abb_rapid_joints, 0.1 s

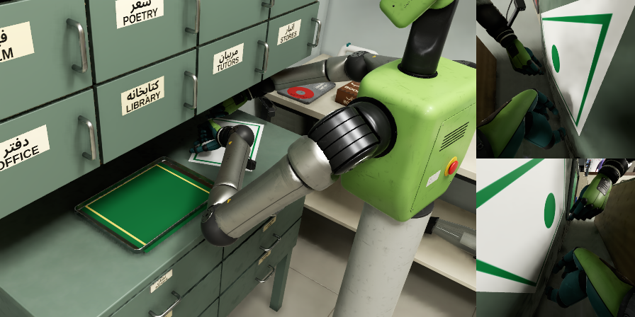R joints 75 20 -106 41 -5 36 16, 763 -76 885, 77 29 -57, -34 94 1, 17, tips 15 24 124, 15 69 126, 6 44 74, -10 40 66, -22 39 60. L joints 31 23 -53 98 -12 -58 -9, 628 105 884, 66 51 -55, -61 79 0, 17, tips 15 -25 124, 16 -69 125, 6 -44 74, -10 -40 66, -21 -39 60. Camera -371 928 1706, 58 -59 -55, -67 -73 8
T_ROB_R: MoveAbsJ [74.5,19.6,-106.4,41.4,-4.7,36.2,16.2], vmax, fine, tool0;
T_ROB_R: g_MoveTo 16.9;
T_ROB_R: Set_thumb [14.8,24.2,124.2];
T_ROB_R: Set_index [15.3,68.8,125.5];
T_ROB_R: Set_middle [6.3,43.5,74.5];
T_ROB_R: Set_ring [-10.1,40.2,65.7];
T_ROB_R: Set_little [-21.7,39.0,59.9];
T_ROB_L: MoveAbsJ [31.5,22.9,-52.7,98.1,-12.3,-58.3,-9.3], vmax, fine, tool0;
T_ROB_L: g_MoveTo 16.9;
T_ROB_L: Set_thumb [15.2,-24.5,124.0];
T_ROB_L: Set_index [15.5,-69.3,124.8];
T_ROB_L: Set_middle [6.0,-43.5,74.2];
T_ROB_L: Set_ring [-10.1,-40.3,65.8];
T_ROB_L: Set_little [-21.0,-39.1,59.6];

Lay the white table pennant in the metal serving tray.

T_ROB_R: MoveAbsJ [74.2,19.6,-106.2,41.2,-4.7,36.2,15.9], vmax, fine, tool0;
T_ROB_R: Set_thumb [14.6,24.3,124.2];
T_ROB_R: Set_index [15.1,69.1,125.5];
T_ROB_R: Set_middle [6.9,43.5,74.1];
T_ROB_R: Set_ring [-10.2,40.3,65.6];
T_ROB_R: Set_little [-20.8,38.6,59.4];
T_ROB_L: MoveAbsJ [31.2,22.8,-52.8,97.7,-12.8,-58.0,-9.0], vmax, fine, tool0;
T_ROB_L: g_MoveTo 17.3;
T_ROB_L: Set_thumb [15.2,-23.9,123.9];
T_ROB_L: Set_index [15.3,-69.5,124.8];
T_ROB_L: Set_middle [5.8,-43.3,74.9];
T_ROB_L: Set_ring [-10.2,-40.4,65.7];
T_ROB_L: Set_little [-20.7,-38.6,59.4];
